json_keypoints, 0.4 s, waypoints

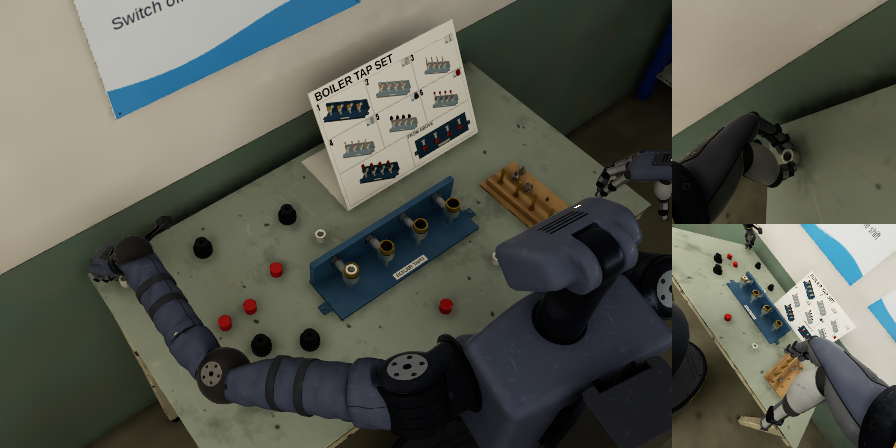R 230 -330 1098, 0 0 -100, 82 57 0, 96, tips 15 -12 123, 21 106 124, 4 106 125, -13 107 122, -28 104 102. L 669 579 826, 0 0 -100, -86 -51 0, 16, tips 15 -28 124, 24 -59 126, 6 -60 125, -10 -40 65, -22 -39 59. Base. Camera -253 512 2139, 53 -25 -81, -43 -90 0
{"right": {"points": [230.4, -330.1, 1217.9, 182.7, -363.4, 1098.0, 277.7, -296.9, 1097.8], "thumb": [14.9, -12.1, 123.0], "index": [21.1, 105.7, 124.2], "middle": [4.0, 106.3, 125.3], "ring": [-12.5, 106.7, 121.6], "little": [-28.1, 104.4, 102.2]}, "left": {"points": [669.2, 579.0, 945.9, 653.4, 570.3, 825.9, 684.5, 588.6, 825.9], "thumb": [14.9, -28.3, 124.3], "index": [24.2, -58.9, 125.7], "middle": [6.0, -59.8, 125.2], "ring": [-10.0, -40.1, 65.4], "little": [-21.6, -39.1, 58.8]}, "base": [0.0, 0.0, 0.000]}

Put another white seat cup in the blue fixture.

{"right": {"points": [230.4, -330.1, 1217.9, 182.6, -363.4, 1098.0, 277.6, -296.8, 1097.8], "thumb": [14.9, -12.0, 123.1], "index": [21.1, 105.6, 124.3]}, "left": {"points": [666.5, 570.7, 971.4, 657.2, 566.1, 851.5, 675.0, 576.1, 851.4], "thumb": [15.9, -39.4, 121.5], "index": [23.3, -52.8, 123.5], "middle": [6.0, -55.5, 123.0], "ring": [-9.9, -40.0, 61.3], "little": [-20.2, -39.7, 54.9]}, "base": [0.0, 0.0, -0.001]}
